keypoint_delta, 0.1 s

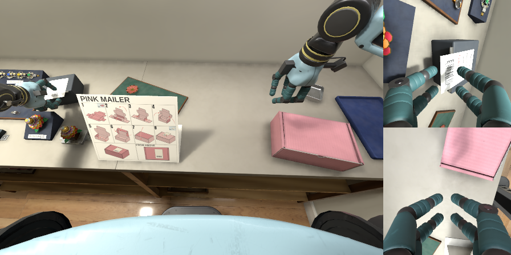R 267 341 324, 0 100 9, 3 9 -100, 12, tips 19 -14 131, 19 14 131, -19 14 131, -19 -14 131. L -549 442 422, -18 71 68, -18 -71 68, 30, tips 19 23 131, 19 -23 131, -19 -23 131, -19 22 131. Base. Head 0 58. Camera 536, 0 85 53, 100 0 0

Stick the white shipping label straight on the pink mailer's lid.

R500500500501500495500499504t500500500i500500500m500500500r500501499 L497510512501503498499497504t500499500i500499500m500500500r500500500
